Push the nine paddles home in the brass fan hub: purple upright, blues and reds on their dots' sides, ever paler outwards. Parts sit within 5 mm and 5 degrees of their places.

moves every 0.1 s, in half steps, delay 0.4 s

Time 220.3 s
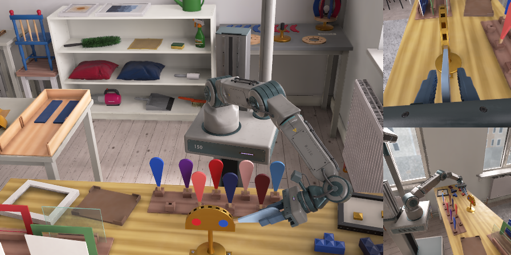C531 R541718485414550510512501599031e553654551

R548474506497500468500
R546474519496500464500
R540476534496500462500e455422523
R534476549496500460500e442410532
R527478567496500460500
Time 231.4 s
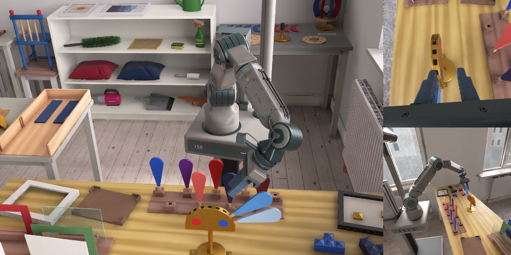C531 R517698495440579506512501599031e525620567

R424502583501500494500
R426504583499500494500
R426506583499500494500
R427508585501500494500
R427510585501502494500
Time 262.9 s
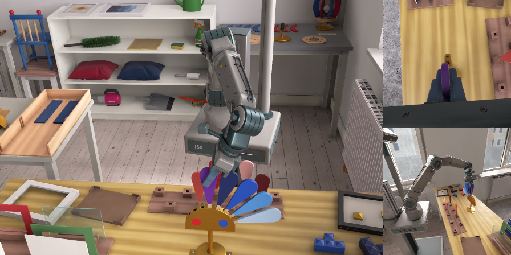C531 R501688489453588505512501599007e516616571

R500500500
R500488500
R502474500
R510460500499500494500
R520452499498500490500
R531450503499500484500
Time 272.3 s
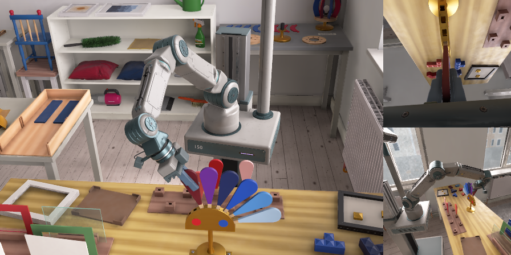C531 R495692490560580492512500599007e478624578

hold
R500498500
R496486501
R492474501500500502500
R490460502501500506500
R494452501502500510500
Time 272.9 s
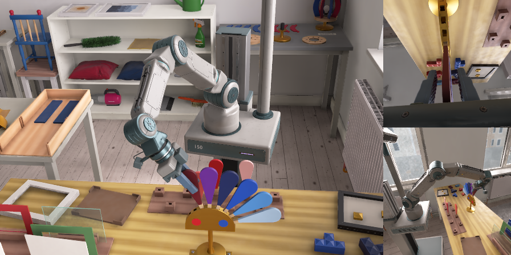C531 R494692490560579492512500599031e477624578

R498448502500500514500
R503450506501500520500
R507456517504500524500
R510466527504500528500
R513480541503500532500
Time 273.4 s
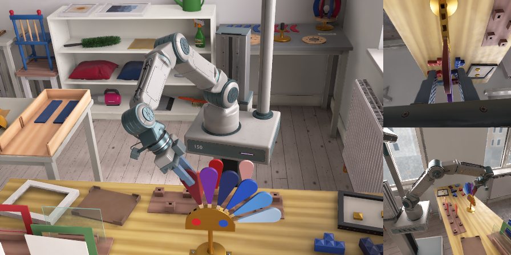C531 R492684490557582493512500599031e479621579

R515490552503500534500
R517502566503500534500
R518514576506500536500
R520526586506500538500
R521536592504500540500
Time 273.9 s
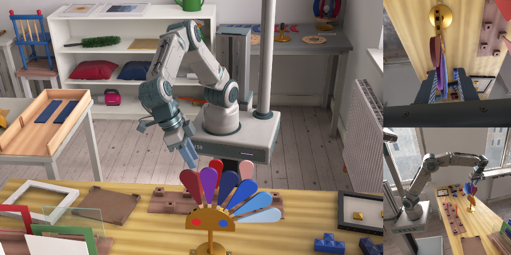C531 R494673496536593495512501599031e490611585

R522544596504500540500
R522550596506500538500
R521558592506500536500
R519562590505500534500
R518560584505500532500
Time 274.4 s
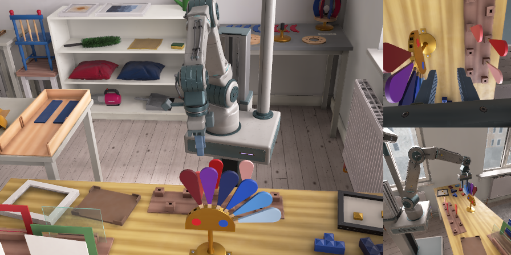C531 R500678517503600498513501599031e506598603

R516560576504500528500
R515558566504500522500
R513552557503500518500
R511544545502500514500
R507540531502500510500
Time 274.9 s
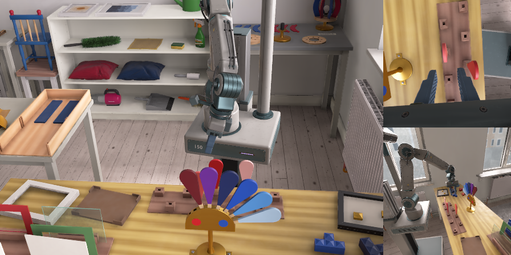C531 R505694541470596503513501599031e517593616

R505532515
R503524506
R500514502
hold
hold
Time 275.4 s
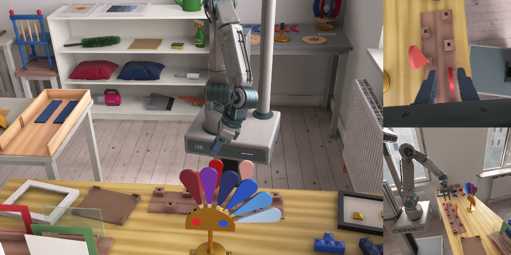C531 R509707555456589504512501599031e520594614

hold
R500516500
R500538500
R500556498
R500564498
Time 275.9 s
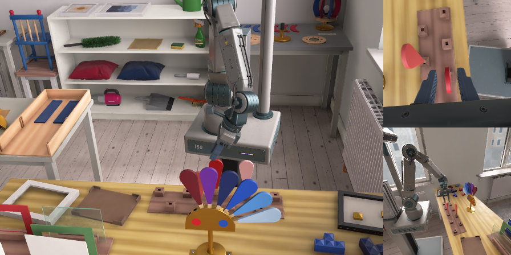C531 R509711556455589505512501599031e519594612

R500558502
R500544502500500500488
R500528500
R500516500
hold
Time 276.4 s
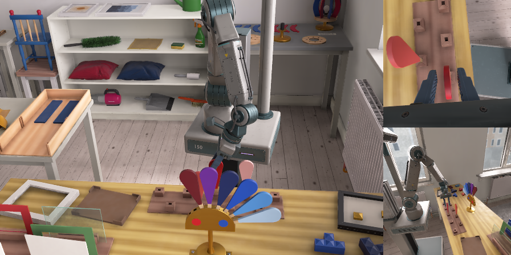C531 R509723556455589505512501599031e517598601

R500500500
R500498500500500500481
hold
R500500500
hold
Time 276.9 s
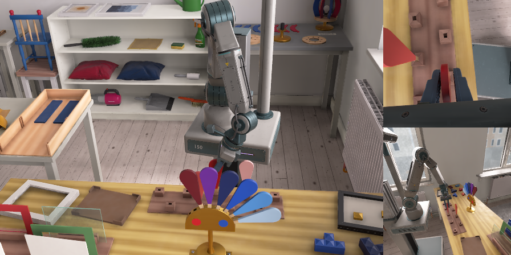C531 R509729556455589505512501599019e517601594

R500498500
R500486500
R500470500
R498448500
R498434498
R496428488499500496500
R492430475499500492500
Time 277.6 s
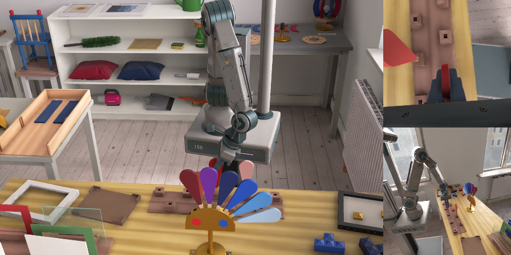C531 R509727556455589505512501599007e517600595

R487434459500500490500
R481438446500500486500
R475442433497500482500
R468446426496500478500
R459454420496500476500
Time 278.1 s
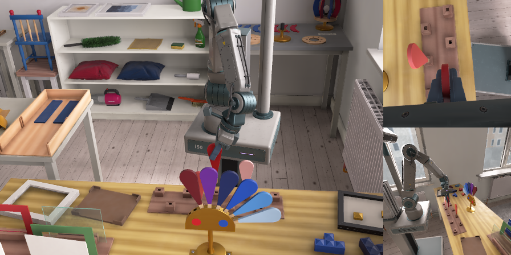C531 R508709552459591504512501599007e518595611

R450460415496500474500
R443466412498500474500
R439474413496500474500
R437482413496500474500
R435486413496500474500
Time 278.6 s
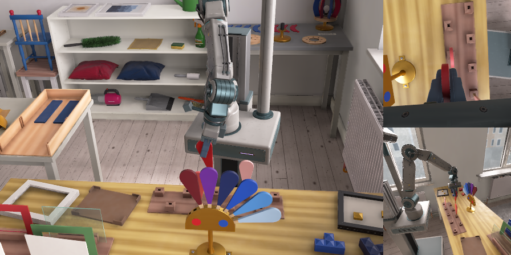C531 R499694533477597502512501599007e514595610

R440492417496500478500
R445498424497500480500
R455500434497500484500
R464500441496500486500
R478502453496500488500
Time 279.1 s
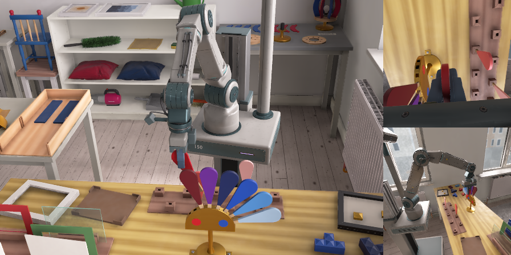C531 R482688510501600500512500599007e499603595

R490504465499500492500
R499508482499500496500
R505510493
R506506499
hold
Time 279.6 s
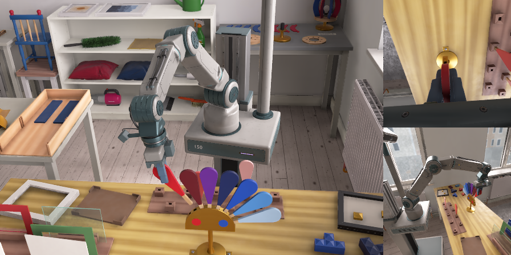C531 R472689494515599498512501599007e486616581

hold
R500500502
hold
R500502500
R502506500
R506510501
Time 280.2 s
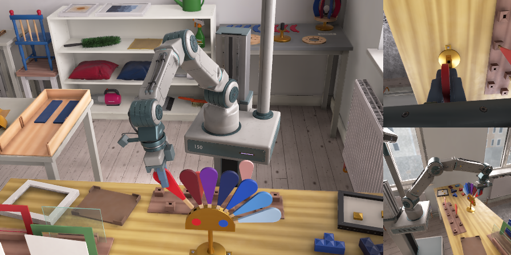C531 R473690492516599497512501599007e485619578

R508510501
R508510501
R508512501
R510514498
R514520498
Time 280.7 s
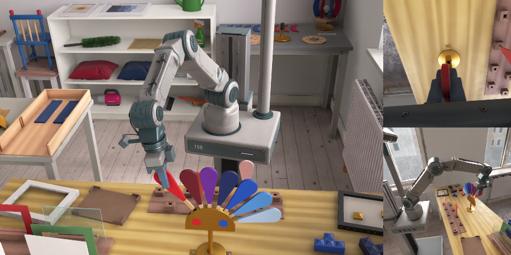C531 R474691492516599497512501599007e485619578

R518524497
R516524499
R516522499
R512518498
R510514498
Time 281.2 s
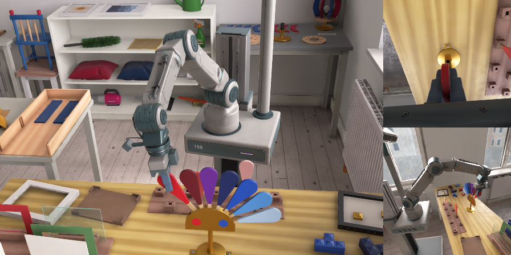C531 R476695492516599497512501599007e486619578

hold
hold
R502506500
R498500500
hold
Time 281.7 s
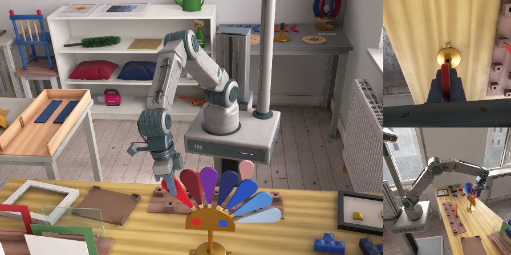C531 R478698492516599497513501599007e486619577

hold
R500500500
R498500500
R498500500500500500524
hold
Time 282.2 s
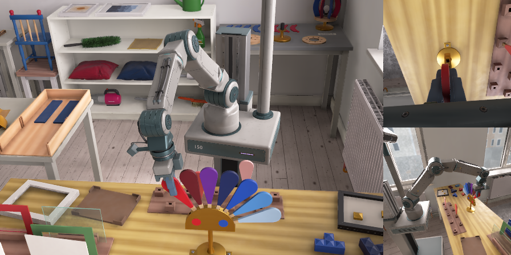C531 R478698492516599497512501599007e486619577

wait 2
R498498500
R492488501
R486476502
R484462501501500504500
R486452500501500508500
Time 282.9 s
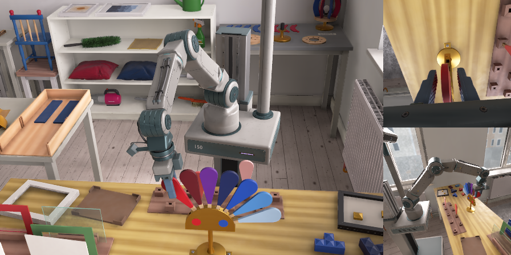C531 R478698492516599497512501599031e486619577

R494448503502500512500
R499448508503500516500
R503456520501500520500
R507470533502500524500
R516486546504500524500
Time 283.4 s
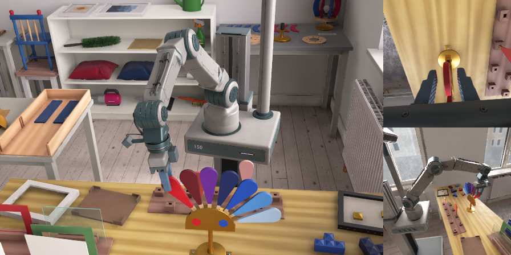C531 R475690492513599498512501599031e487618578

R521500555504498526500
R523514567504498526500
R529526576502500526500
R534540584502500526500
R536550585504500526500
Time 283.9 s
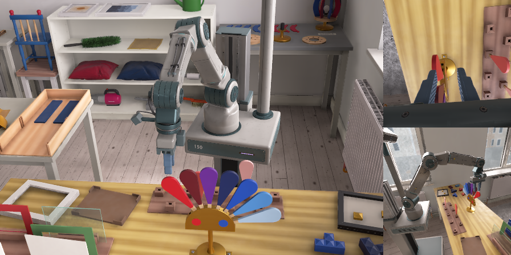C531 R477680499494600500512501599031e496609585

R536558583504500524500
R533562578504500522500
R530562570503500518500
R526558559502500514500
R519550545502500510500
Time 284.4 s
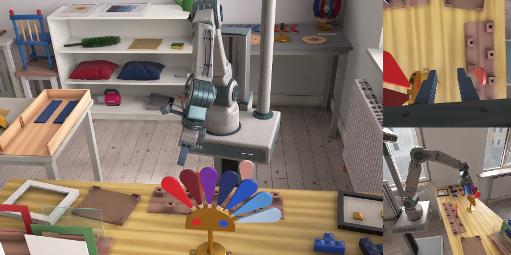C531 R485689519470595502511501599031e509599599

R515544532501500508500
R509536517
R503526506
hold
R500504500
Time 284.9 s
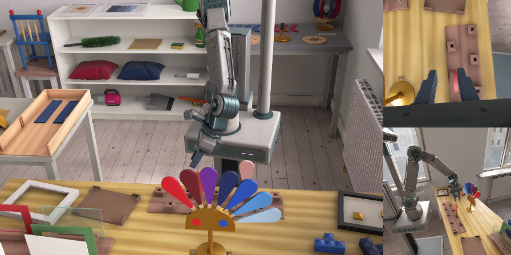C531 R492705537455589504511501599031e515597603

hold
hold
hold
hold
R500518500
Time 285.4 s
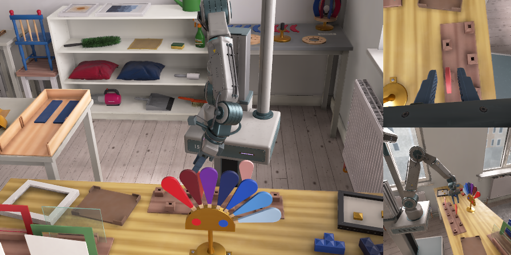C531 R493711539454589504511501599031e515598600

R500538500502502500500
R500554500
R500562500500500500500e486524454
R498558502
R498548500500500500488
R502530500
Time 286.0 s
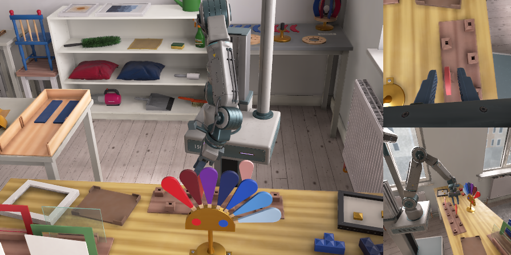C531 R493716539454589505512500599031e514599597

R502516500
hold
hold
R500498500500500500481
hold
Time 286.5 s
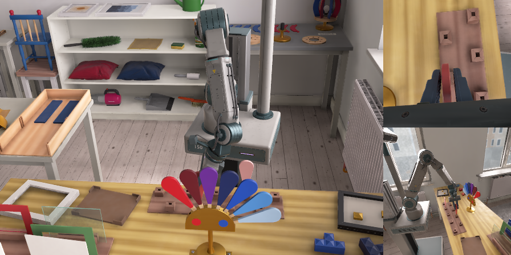C531 R493728539454588505512500599019e512605587

R498500500
hold
R500498500
R500486500
R500468500
R500448500
R498436500500500498500
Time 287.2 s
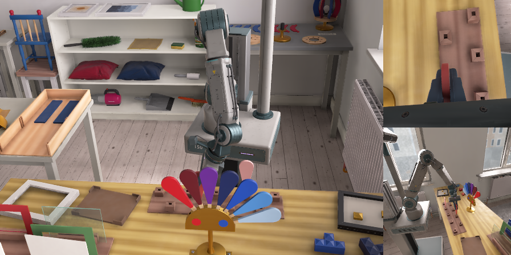C531 R493729539454589505512500599007e512605586

R493434493499500492500
R485436482498500486500
R475442472499500480500
R468450463498500472500
R458458450497500466500
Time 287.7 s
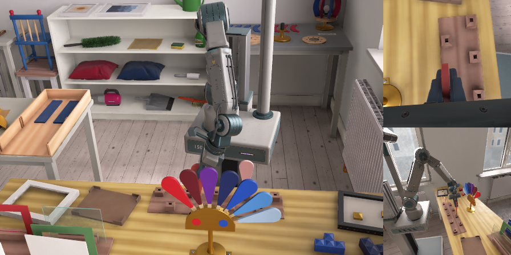C531 R493719539454589505512501599007e513601594

R450462441496500462500
R442472430496500462500
R435480423494500462500
R434488419494500461500
R438496419494500461500
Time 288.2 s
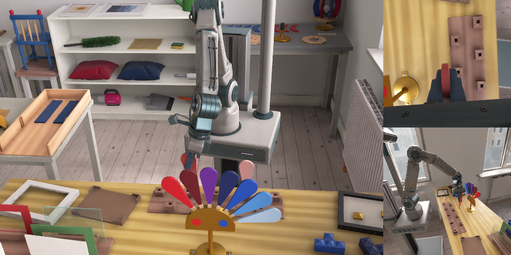C531 R486704530474597503512500599007e507598602

R445502426494500462500
R457504432494500462500
R468506440494500464500
R478508451497500468500
R490508463498502476500
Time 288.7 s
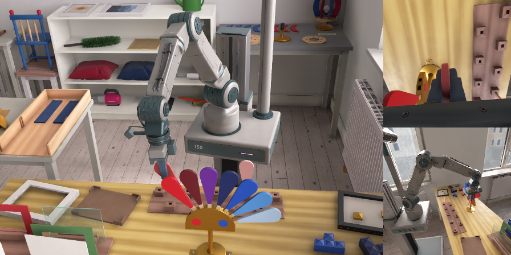C531 R469698510511599498512500599007e487610590

R500506474497502482500
R508506485
R509508494
R508506499500500500500
hold
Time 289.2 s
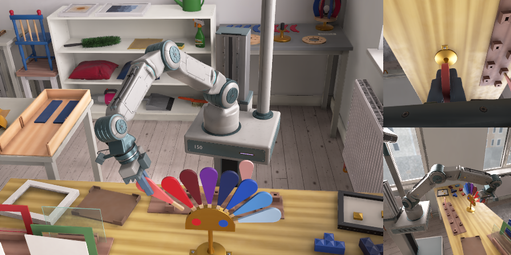C531 R461700495540591495512500599007e470629578

hold
hold
R506504501
R511506502
R512506500
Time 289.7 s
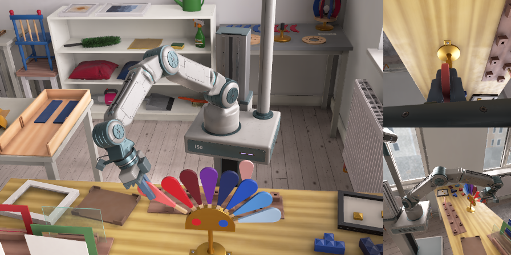C531 R463702493544590494512501599007e469631577

R510506498
R512510498
R516512499
R522514498
R524518496
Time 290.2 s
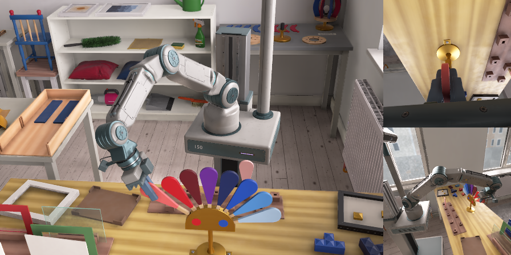C531 R465703493544590494512501599007e470631577

R522518496
R522516498
R518514499
R512510498
hold
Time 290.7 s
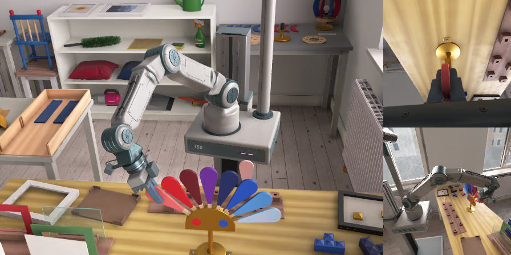C531 R469706493544590494513501599007e470630577

R512510498
R512510498
hold
R514512498
R518514497
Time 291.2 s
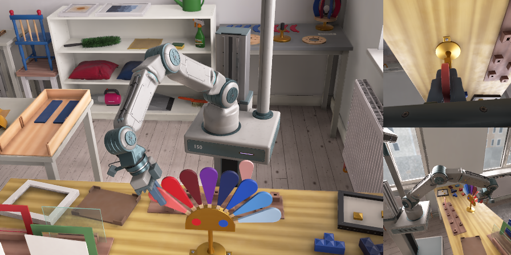C531 R470707493544589493513501599007e471630577

R522516496
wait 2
R510508496
R500502498
R498500498
R498500500
hold
R498500502
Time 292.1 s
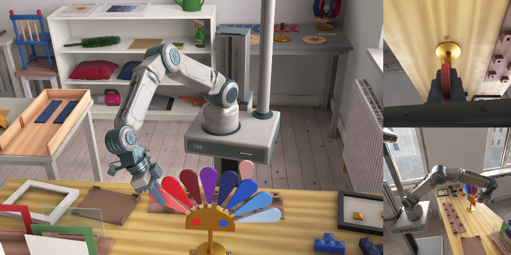C531 R470707493544590494513501599007e471630577

R498500502500500500524
hold
R498500500500500500500
hold
R498500500
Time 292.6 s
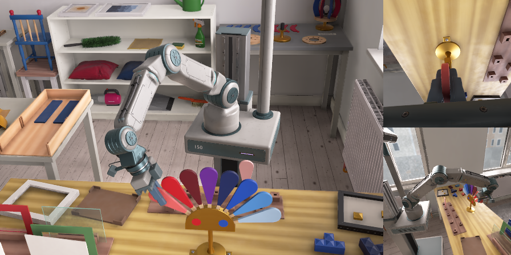C531 R470707493544590494512500599007e471630577

R490492502
R480482501
R472468501500500502500
R470456503501500506500
R477448508502500512500
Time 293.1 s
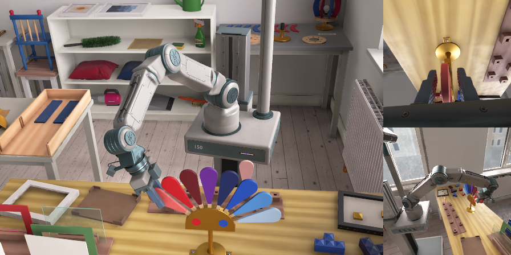C531 R470707493544590494512501599031e471630577

R486446516501500516500
R497452529501500520500
R507458543504500522500
R523466557504500524500
R541472564504500524500
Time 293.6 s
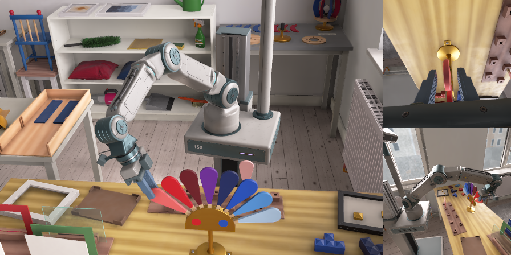C531 R463698494540592495513500599031e471628578

R556482572504500526500
R568490572504500528500
R576500571505500530500
R582508568503498532500
R584516566503500532500
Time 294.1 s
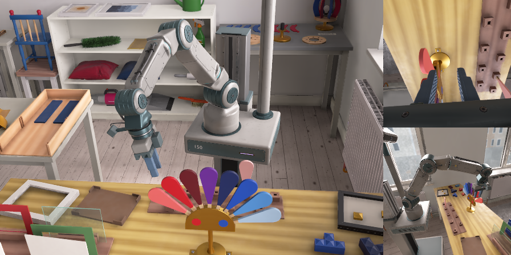C531 R467687506520598497513501599031e484611590

R585520563505500532500
R586524557505500530500
R588526555505500530500
R588530555504500528500
R588532553504500524500
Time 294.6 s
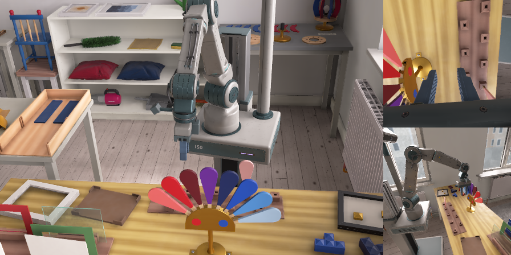C531 R488688525492600499512502599031e506597606

R587536551503500520500
R587538551503502518500
R580538546502502514500
R571538539502500512500
R554536532501500508500
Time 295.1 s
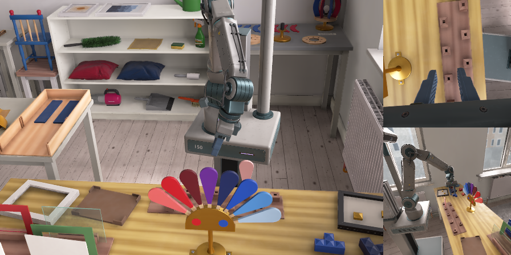C531 R512695540466594503512501599031e518594612

R540534522501500504500
R520528513
R507524503
hold
R500504500
